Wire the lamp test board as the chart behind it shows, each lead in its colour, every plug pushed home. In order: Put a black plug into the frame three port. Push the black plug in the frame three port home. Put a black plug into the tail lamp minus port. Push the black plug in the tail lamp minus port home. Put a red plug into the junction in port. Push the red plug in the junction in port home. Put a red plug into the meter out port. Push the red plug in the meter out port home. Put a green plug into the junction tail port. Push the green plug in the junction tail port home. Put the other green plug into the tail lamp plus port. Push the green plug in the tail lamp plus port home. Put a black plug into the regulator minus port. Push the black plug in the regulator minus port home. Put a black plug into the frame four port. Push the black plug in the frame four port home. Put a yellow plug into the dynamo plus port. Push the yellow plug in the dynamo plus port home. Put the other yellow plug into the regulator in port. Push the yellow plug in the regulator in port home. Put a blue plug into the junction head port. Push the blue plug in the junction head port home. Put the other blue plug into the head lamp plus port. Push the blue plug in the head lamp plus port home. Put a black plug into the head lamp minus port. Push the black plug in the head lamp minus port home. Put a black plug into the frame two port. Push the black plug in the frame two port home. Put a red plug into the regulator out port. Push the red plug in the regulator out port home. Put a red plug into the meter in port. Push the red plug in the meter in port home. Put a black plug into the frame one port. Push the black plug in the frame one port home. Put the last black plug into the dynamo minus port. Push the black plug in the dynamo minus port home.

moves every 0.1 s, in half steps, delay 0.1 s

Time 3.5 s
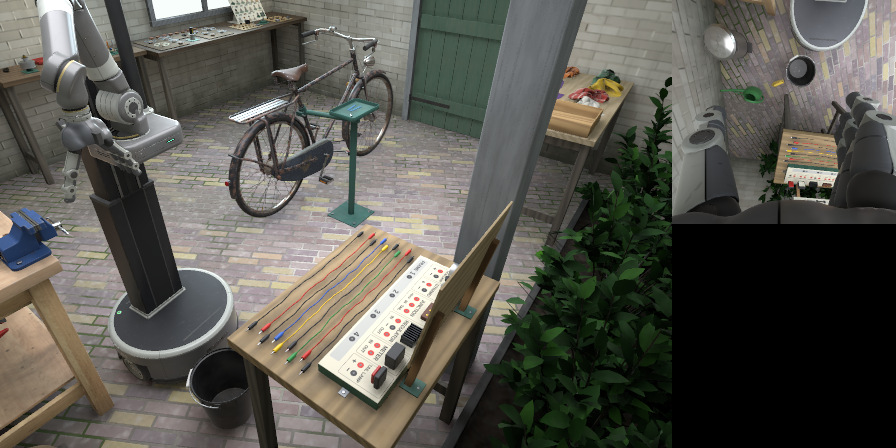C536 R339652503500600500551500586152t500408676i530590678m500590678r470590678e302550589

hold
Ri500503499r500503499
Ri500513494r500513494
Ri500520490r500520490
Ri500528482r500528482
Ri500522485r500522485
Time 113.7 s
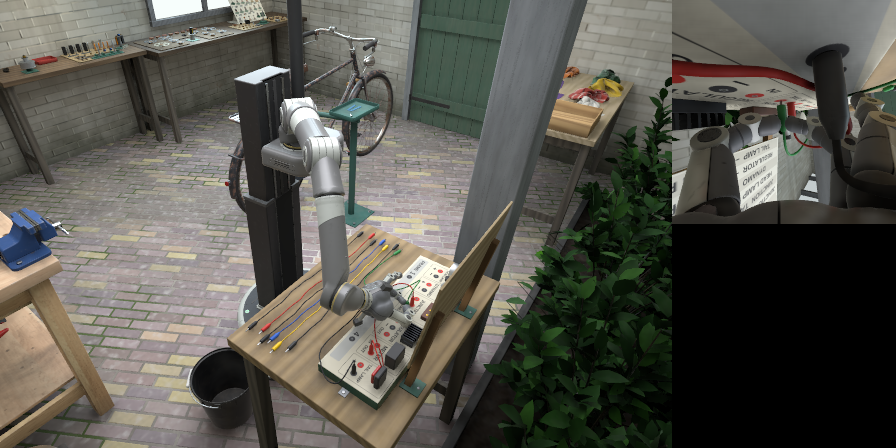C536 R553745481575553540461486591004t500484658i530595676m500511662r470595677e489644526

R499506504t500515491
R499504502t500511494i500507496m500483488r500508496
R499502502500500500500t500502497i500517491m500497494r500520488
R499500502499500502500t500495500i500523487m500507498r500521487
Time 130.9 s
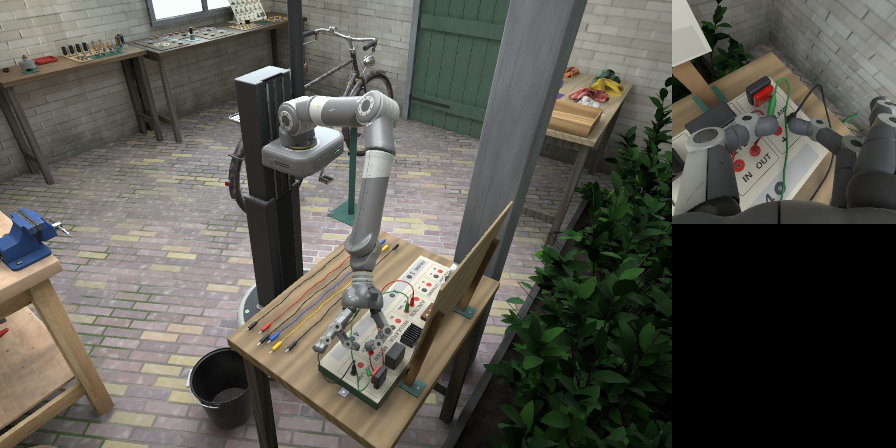C536 R518736431501567425403483484017t500479658i530618663m500519659r470616664e528622553

R504490487518472502500t500497500i500504496r500505496
R502492486516476501500r500505496
R504498489515478501500i500503497
R504496487515480501500i500503497r500504496
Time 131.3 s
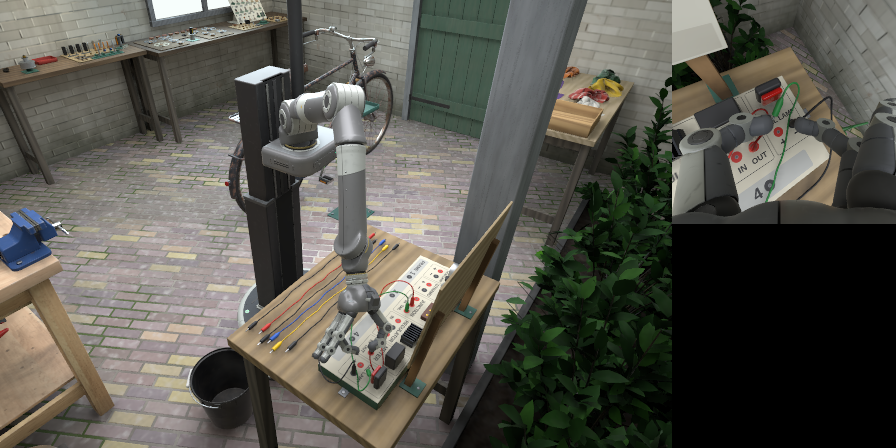C536 R519735428513576436408485464026t500474658i530621660m500523660r470621660e503611541

R504500487516478501500
R503500484515478501500
R502502482515478501500e390544464
R505504485516476501500i500503497
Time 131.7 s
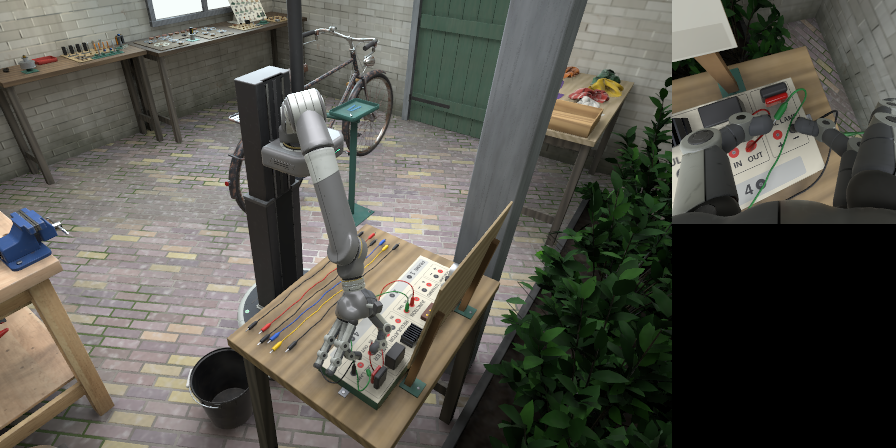C536 R520735425521583448416488447026t500474658i530621661m500523660r470624657e473615530

R505508485516476501500
R504512482516478501500
R504510489511484499500i500503497
R504506495504490499500
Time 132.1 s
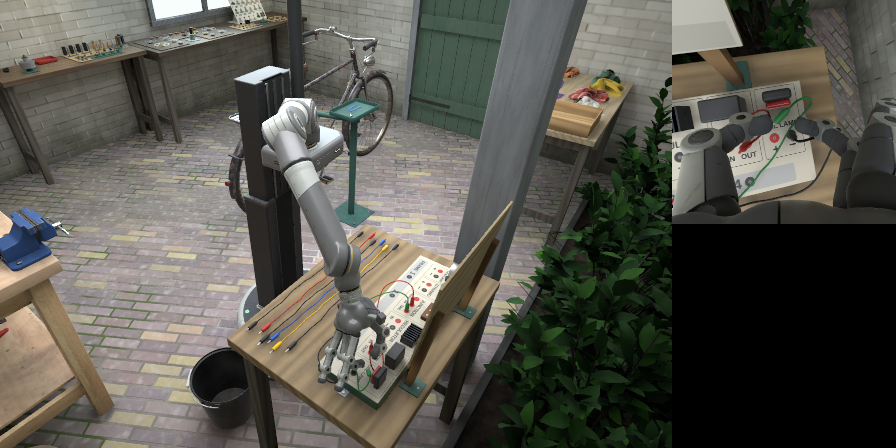C536 R521737422527588461425494434026t500474658i530619662m500523660r470624657e463626526

Ri500503497
Ri500506494
hold
hold
R500520500504502501500
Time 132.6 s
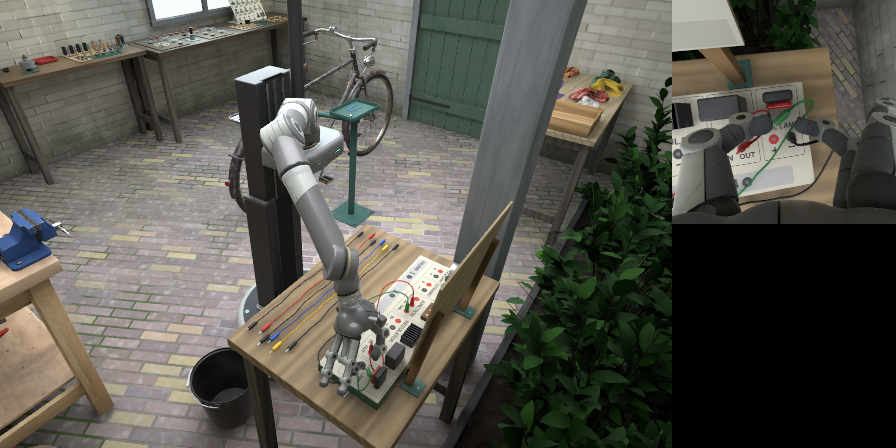C536 R522737422528588463427494432026t500474658i530619662m500523660r470624657e462630525

R502542501507504504500
R502550501505504504500i500503497
R502540501
R503522503i500506495
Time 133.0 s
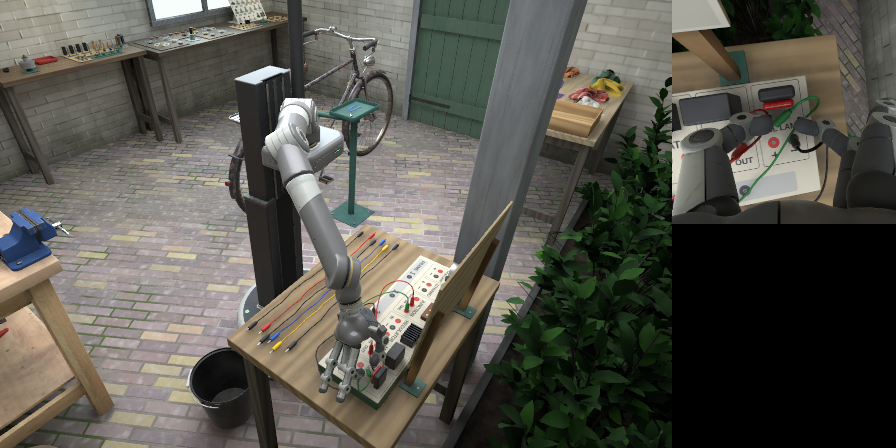C536 R521746422526590465426496433025t500475658i530618663m500524660r470624657e465636523

R502506501
hold
Rt500504500m500496500
Rt500505500m500495500
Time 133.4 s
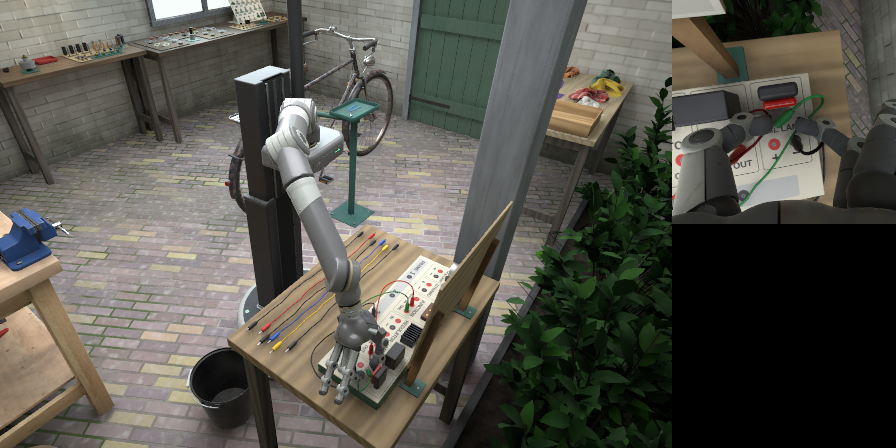C536 R521747422526590465426495433025t500475658i530624658m500524660r470624657e465637523

hold
Rt500503500m500495500
R500500500t500503500m500495500
Rm500495500
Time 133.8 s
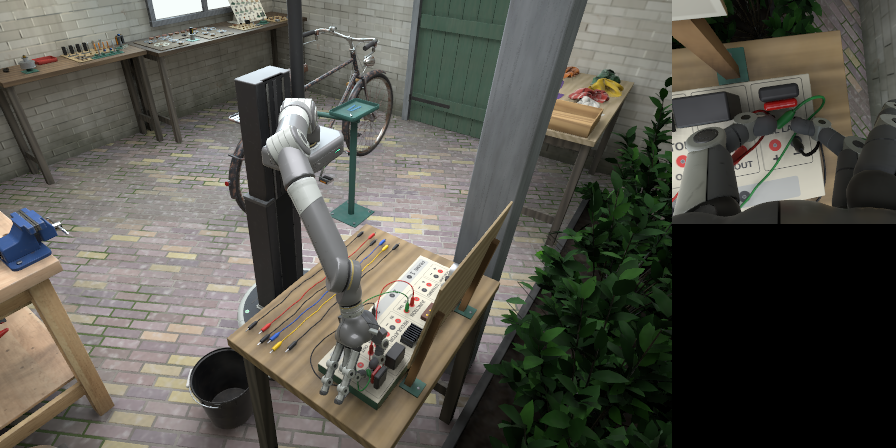C536 R522747422525590465426495433015t500480658i530625657m500518660r470624657e465637523

Rt500500499m500497498
Rt500505497i500497503m500491495r500495505
Rt500508496i500493506m500485492r500493506
Rt500509496i500491508m500484492r500493506
